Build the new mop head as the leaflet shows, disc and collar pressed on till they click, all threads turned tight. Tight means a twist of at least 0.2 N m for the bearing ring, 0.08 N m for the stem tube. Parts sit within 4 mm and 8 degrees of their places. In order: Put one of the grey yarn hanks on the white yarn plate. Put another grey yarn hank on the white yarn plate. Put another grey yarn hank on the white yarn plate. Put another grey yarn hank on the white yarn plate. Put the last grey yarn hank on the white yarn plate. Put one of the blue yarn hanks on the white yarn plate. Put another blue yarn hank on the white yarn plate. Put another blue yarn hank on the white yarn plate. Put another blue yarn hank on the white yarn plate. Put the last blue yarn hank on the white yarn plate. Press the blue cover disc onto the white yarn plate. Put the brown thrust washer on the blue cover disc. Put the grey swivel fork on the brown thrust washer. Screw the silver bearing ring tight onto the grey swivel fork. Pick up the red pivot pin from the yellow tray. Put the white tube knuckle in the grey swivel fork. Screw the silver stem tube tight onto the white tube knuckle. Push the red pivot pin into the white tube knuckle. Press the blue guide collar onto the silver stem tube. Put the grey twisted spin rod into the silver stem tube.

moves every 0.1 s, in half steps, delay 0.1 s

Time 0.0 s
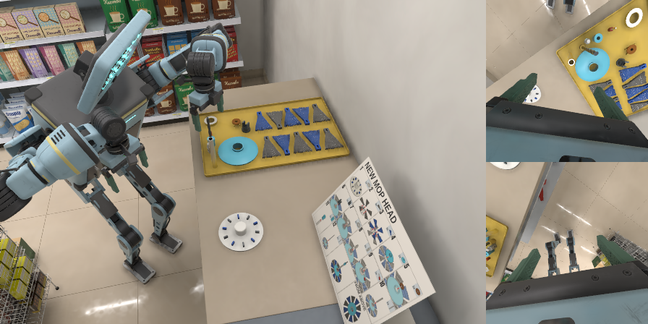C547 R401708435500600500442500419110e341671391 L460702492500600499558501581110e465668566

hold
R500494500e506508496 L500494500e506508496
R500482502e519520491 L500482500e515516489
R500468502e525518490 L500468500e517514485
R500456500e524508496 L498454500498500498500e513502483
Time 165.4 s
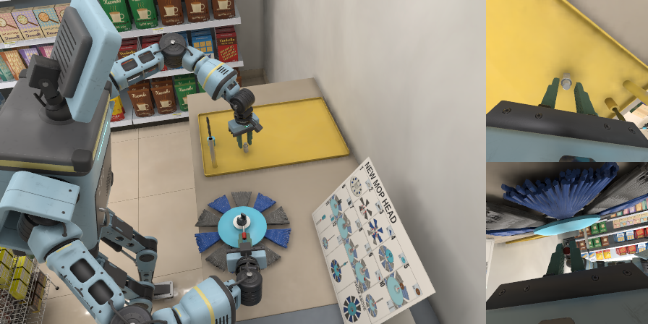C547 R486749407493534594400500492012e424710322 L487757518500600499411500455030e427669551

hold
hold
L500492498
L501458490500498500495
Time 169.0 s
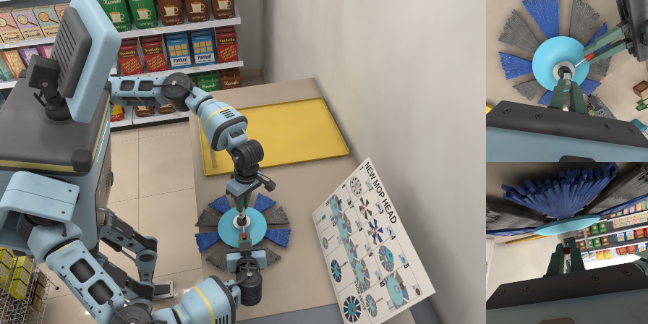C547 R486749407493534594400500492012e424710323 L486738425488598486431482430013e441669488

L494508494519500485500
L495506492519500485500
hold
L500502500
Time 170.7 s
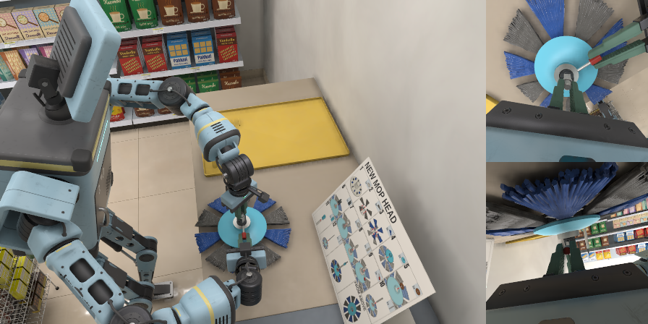C547 R486749407493534594400500492012e424710323 L485744424499600500430500428012e439668481

L500506498502422500500
L500506498502406500500
L500506498502412500500e500506498
L500506498502444500500
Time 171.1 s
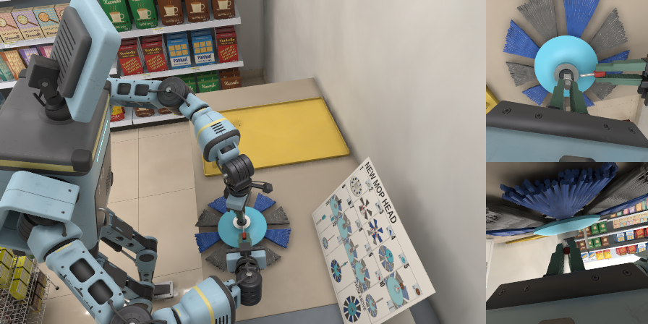C547 R486749407493534594400500492012e424710323 L485744423499600501477500403012e439668480

hold
hold
L500506500
hold
R497500510502498500500
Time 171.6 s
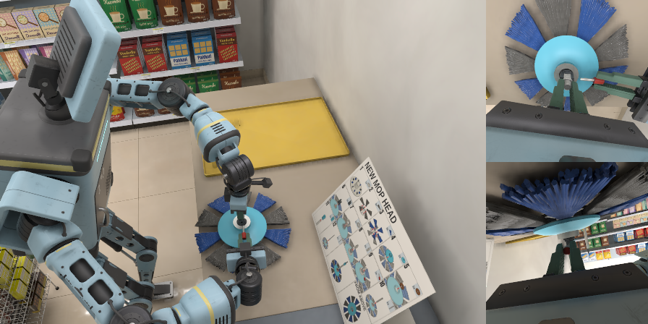C547 R486749407493534594400500492012e424710323 L485744423499600501493501400012e439668480

R494502522504496500500
R496502524504498500500
R499500520
hold
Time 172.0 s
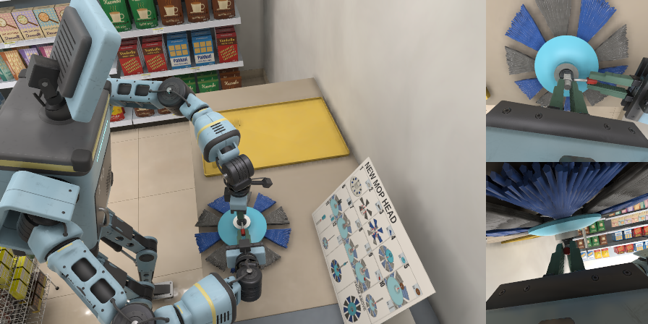C547 R485749411491532594400500491012e425711324 L485744423499600501493501400012e439668480

R500500504
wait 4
R502502498
R500502498
R500502500
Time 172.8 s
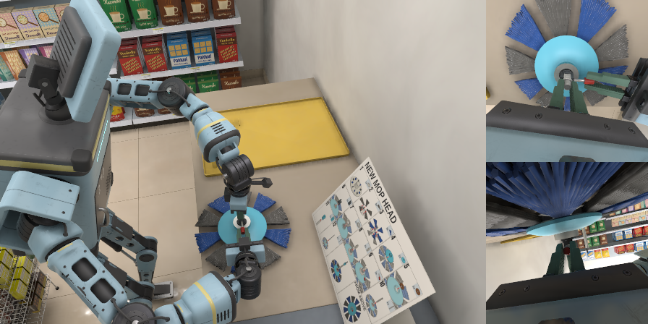C547 R485749412491532594400500491012e425711325 L485744423499600501493501400012e439668480

hold
hold
R499502510
R499502520
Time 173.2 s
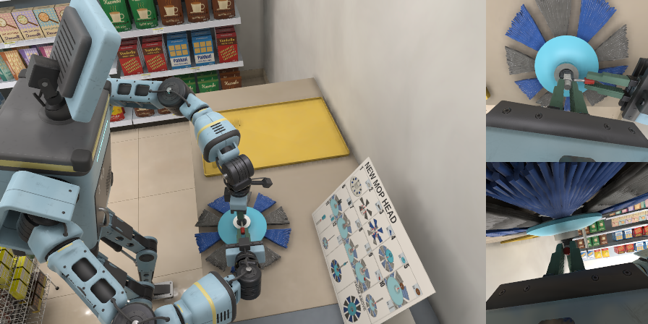C547 R485749412491532594400500491012e425711325 L485744423499600501493501400012e439668480

R498500530
R495500538
R498502526
hold
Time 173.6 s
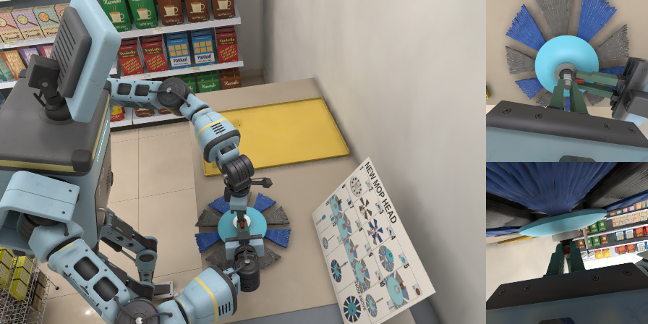C547 R484749418492532594400500491013e426712326 L485744423499600501493501400013e439668480

hold
L500504498
L500502498
hold
L500502498498500500515
hold
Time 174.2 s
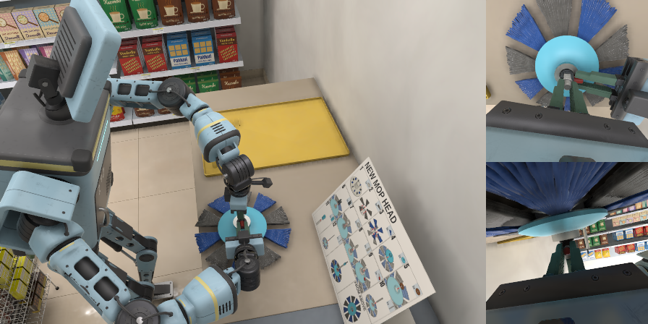C547 R484749418491532594400500491012e426712327 L485744423499600501493501400012e439668480

hold
hold
L500494502500498500500
L497460510500492500500
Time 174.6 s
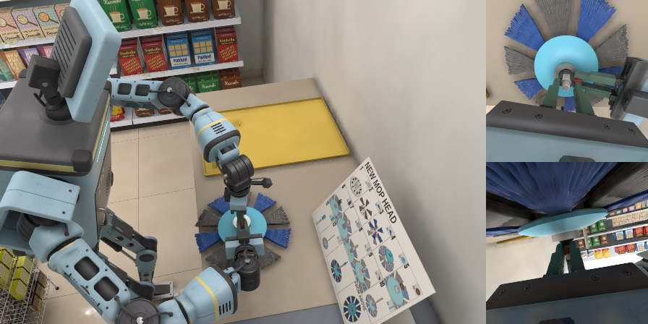C547 R484749418491532594400500491012e426712327 L485744423499600500493500400027e439668481

L492422524500482500500
L482408549500466500500
L472418576502452500506
L463446600502446500500
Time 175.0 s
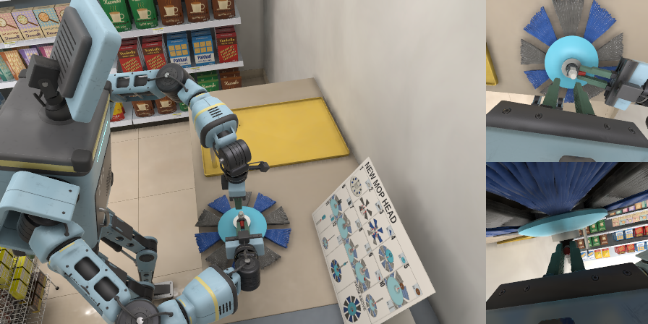C547 R484749418491532594400500491012e426712327 L483730429500600500508500400027e439657489

L458476615500446500500
L455496623500448502500e470444612
L455502623500450502500e462452608
L455502623502450500500
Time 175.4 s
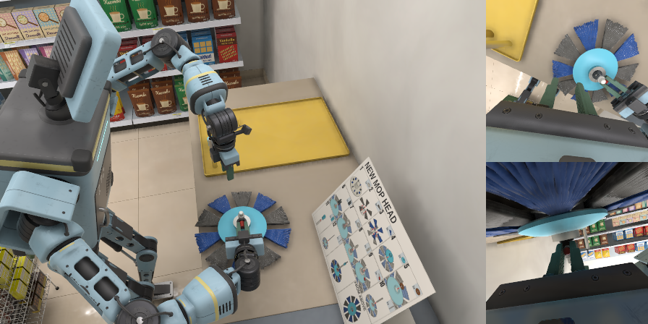C547 R484749418491532594400500491012e426712327 L474723452500600500546500411033e434642512

L455502623502450500500
L455500623500450500500e448490609
L455504621500450502500e449524621
L460510609502454502500e452544615
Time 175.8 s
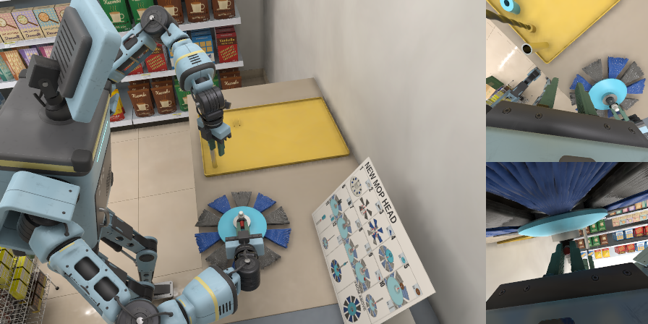C547 R484749418491532594400500491012e426712327 L464723479501600499576499435033e423636536

L467516592502462500500e453542593
L482510553502478500500e470522550
hold
hold
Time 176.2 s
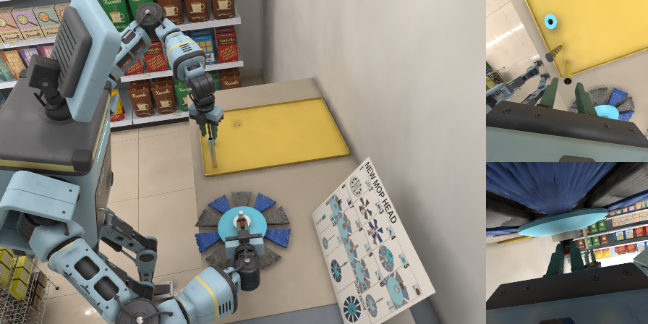C547 R484749418491532594400500491012e426712327 L457725498500600499591500458033e414643556

L502500498500502500500
hold
L500504500
L502518498
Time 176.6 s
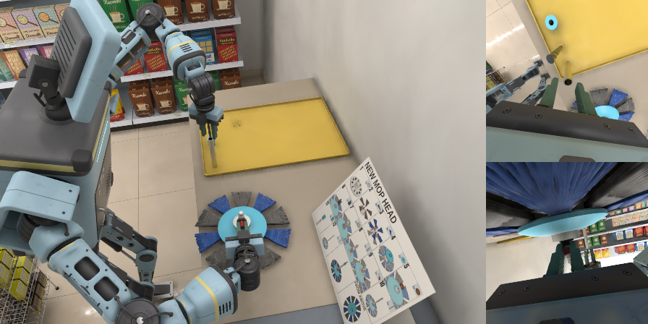C547 R484749418491532594400500491012e426712327 L457725498500600500590500457033e414643556

L504534496e514526499
L504540496e516538505
L502536500
L500522500
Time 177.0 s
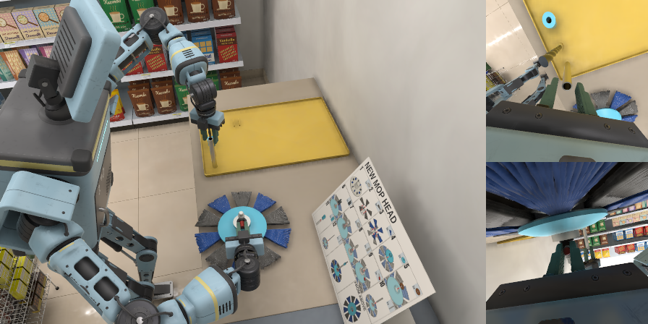C547 R484749418491532594400500491012e426712327 L457731497500600500590500457033e416648556

L500506500500500498477
hold
L500500500
hold
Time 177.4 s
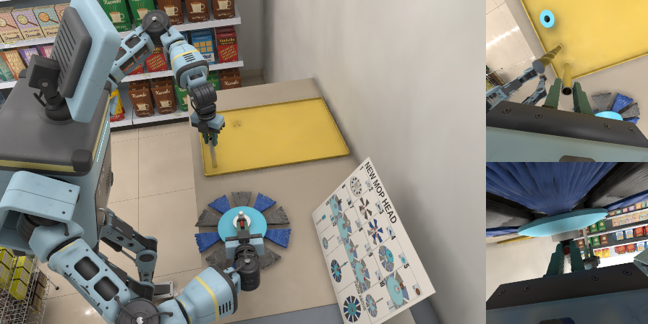C547 R484749418491532594400500491012e426712327 L457734497501600500590499457018e417650556

hold
Le502514504
Le501526510
Le501528510
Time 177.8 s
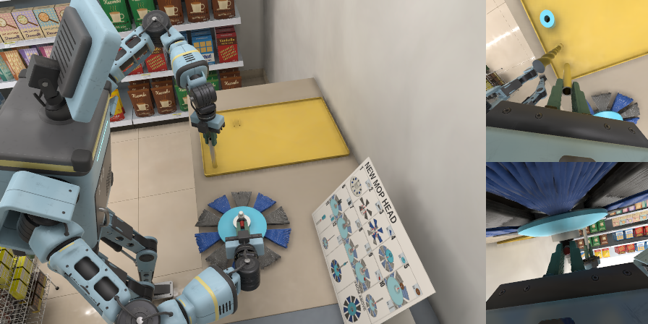C547 R484749418491532594400500491012e426712327 L457734497501600500590499457018e417651556

L502484500e497518510
L502452500e489492507
L505420490500494500500
L510400471500486500500
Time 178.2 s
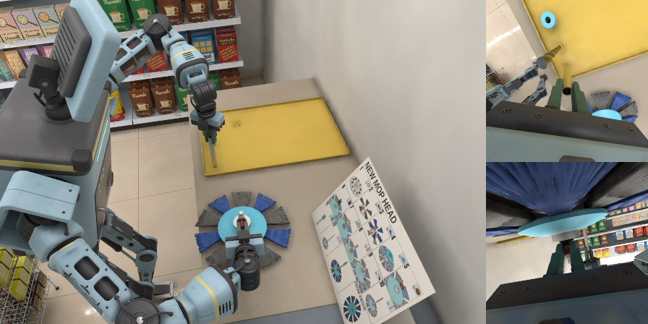C547 R484749418491532594400500491012e426712327 L458729497500600500590500457018e416654559

L518398451500480500500
L525402436502476500500
L530422418502474502500e534446420
L535450400500474502500e537454402
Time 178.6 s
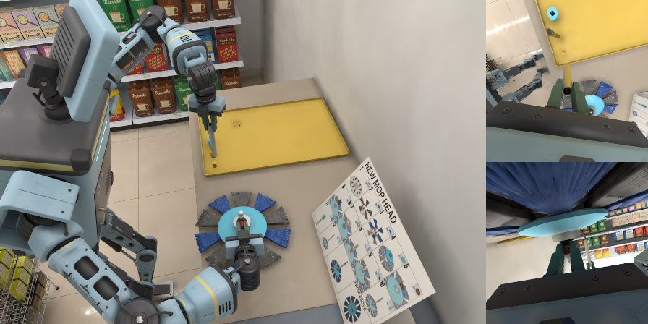C547 R484749418491532594400500491012e426712327 L461708488501600500596500470018e418643551

L542476389498474500500e544470393
L544496385500474498500
R500500500 L545500383500476498500
L543506383500476500500
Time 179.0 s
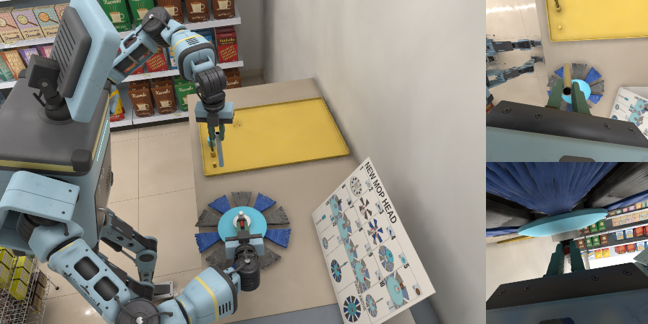C547 R484749418491532594400500491012e426712327 L470700465500600500600500490018e427636528

L543504383498476500500
L545504383498476498500
L542510389500476498500
L537516400500480498500
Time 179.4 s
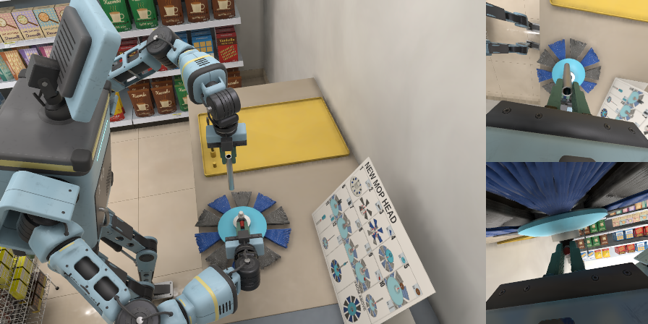C547 R484749418491532594400500491012e426712327 L480701439499600500600501508018e434641501

L527518432500486498500e504548418
L512510471e504530466
L504504496498498500500
L502500504
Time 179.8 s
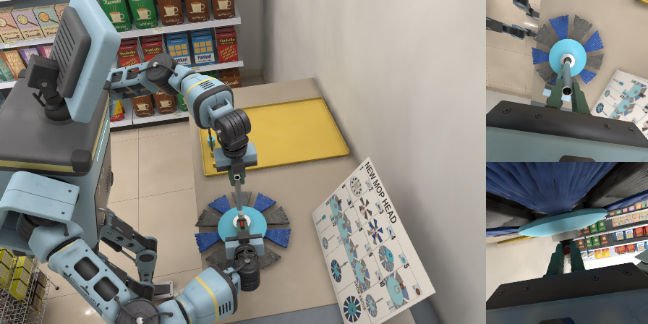C547 R484749418491532594400500491012e426712327 L485704423500600500598500519018e435649482

hold
hold
L500512498
L500522498502500498500
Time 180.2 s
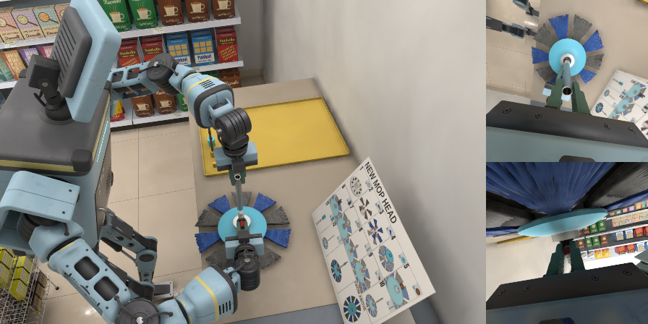C547 R484749418491532594400500491012e426712327 L485704424500600500598500519018e435649483

L500526498
L502524498
L502522500
L500518500
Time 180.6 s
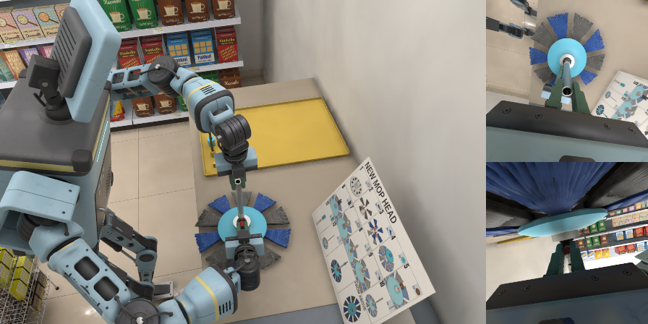C547 R484749418491532594400500491012e426712327 L485709423501600500598499519018e436651482

L500510500
L500504500
hold
hold
L500504500500544500500
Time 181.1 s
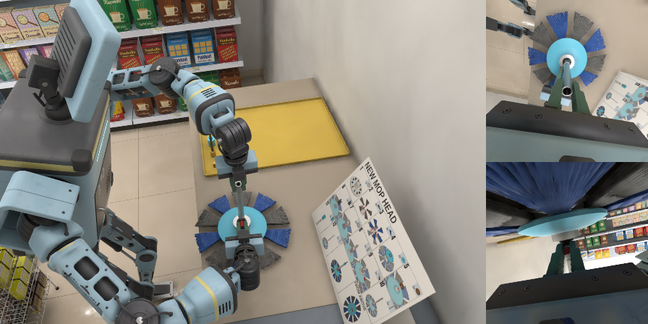C547 R484749418491532594400500491012e426712327 L485711423501600500598499519018e436652482

L502504500500586500500
L502504500500602502500
L502504500500604500500
L502504500500606500500
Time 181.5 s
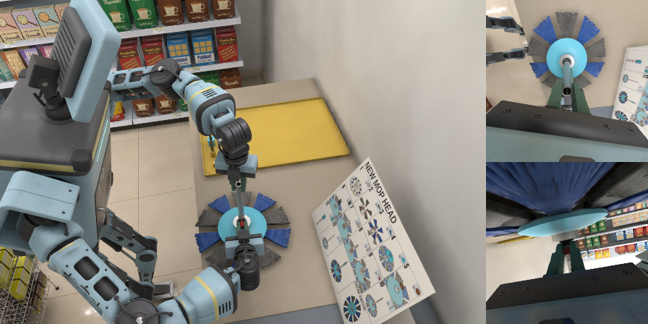C547 R484749418492532594400500491012e426712327 L486711423500600500595500470018e437654483

L502504500500606500500
L502504500500606500500
L502504500500604500500
L502504500500604500500
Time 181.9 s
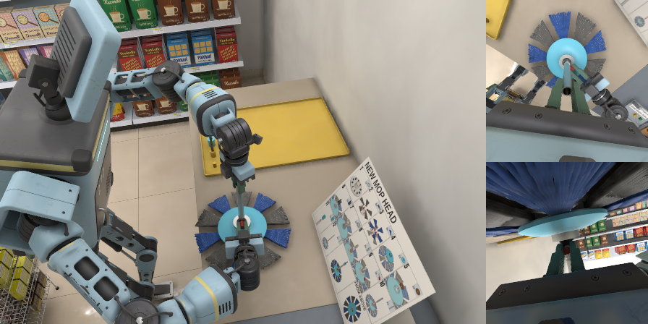C547 R484749418492532594400500491012e426712327 L486711423500600500546500411018e438656483

L502504498500606500500
L502502498500604500500
L502502498500604498500
L502502498500606500500
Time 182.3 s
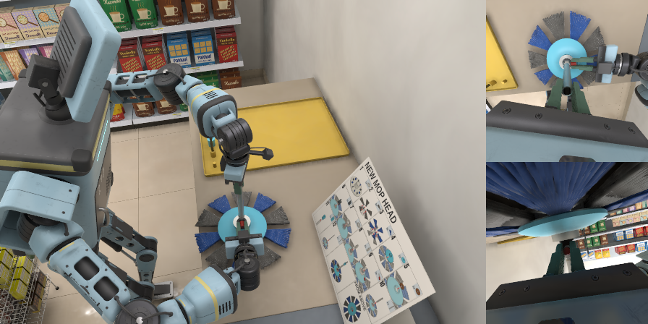C547 R484749418492532594400500491012e426712327 L486711423500600501471501404018e438658483

L502502498500606500500
L500502498498604500500
L500502500498604500500
L500502500500604500500
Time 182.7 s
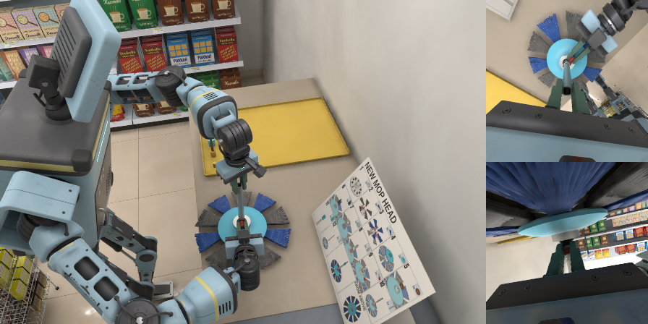C547 R484749418492532594400500491012e426712327 L486711423500600501412501453018e439660483

L500502498500604500500
L500502498500604500500
L500502500500604500500
L500502500498604500500
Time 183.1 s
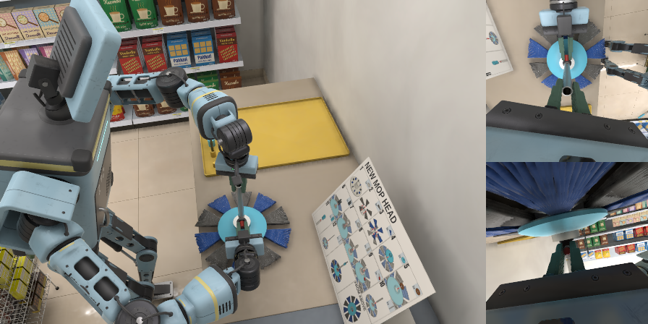C547 R484749418492532594400500491012e426712327 L485711423500600501404500529018e439661483

L500502500498604500500
L500502500500604498500
L502502500500604498500
L502502500500604500500e500498502
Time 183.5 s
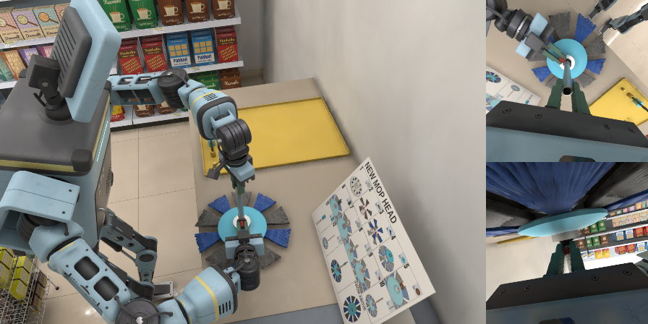C547 R484749418491532594400500491012e426712327 L485711423500600501453499588018e439663484

L502502500500602500500
L502502500498602500500
L502502500498596500500
L502502500500562500500
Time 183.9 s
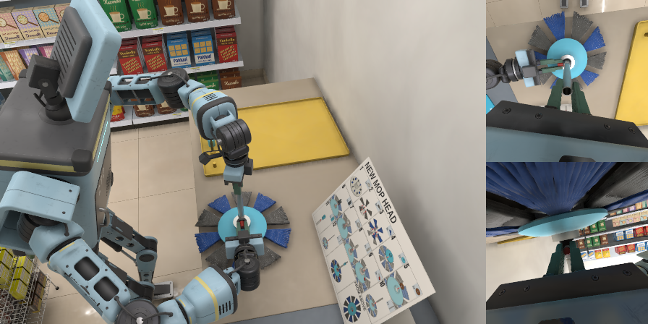C547 R484749418492532594400500491012e426712327 L485711423500600501528499596018e439663484

hold
hold
L500502500
hold
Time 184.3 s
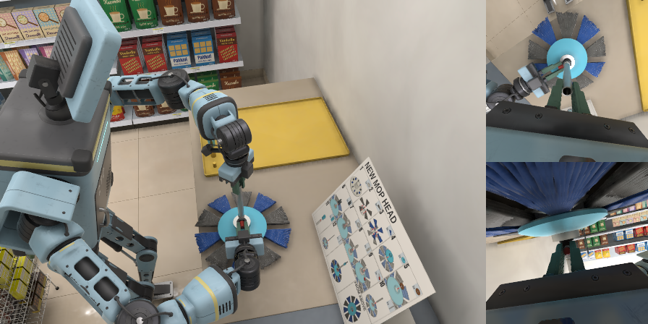C547 R484749418492532594400500491012e426712327 L485711423500600501553499585018e439663484

L500502500498500498510
L502502500498500498509
L502500500500498500500
hold
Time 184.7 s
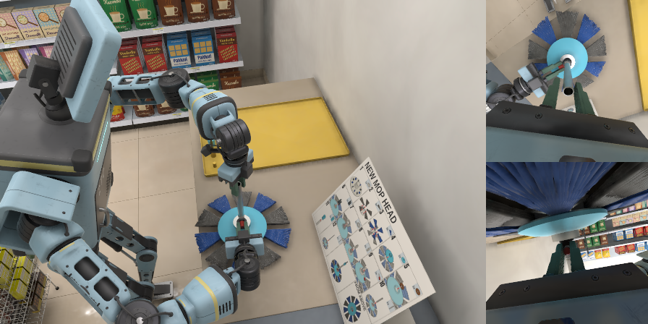C547 R484749418491532594400500491012e426712327 L485712423501600500553499585027e440663485

L498500500500492500500
L500500500500456500500
L500500500500418500500
L500500498500400498500
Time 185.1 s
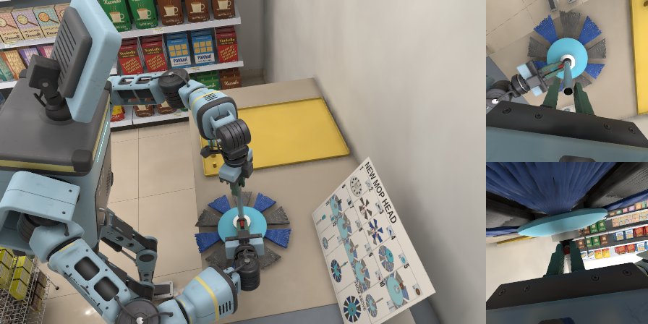C547 R484749418491532594400500491012e426712327 L485712423501600501540499591027e439663485

L500500498500398498500
L500500498500396500500
L500500500500396500500
L500500500500396500500
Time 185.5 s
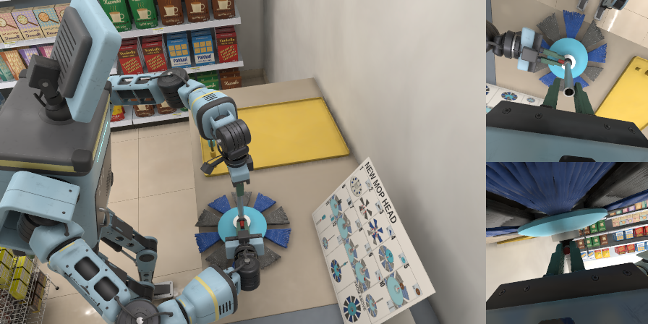C547 R484749418491532594400500491012e426712327 L485712423501600501466499594027e439662484

L500502500500396498500
L500502500500396498500
L502500500498396500500
L502500500498396500500
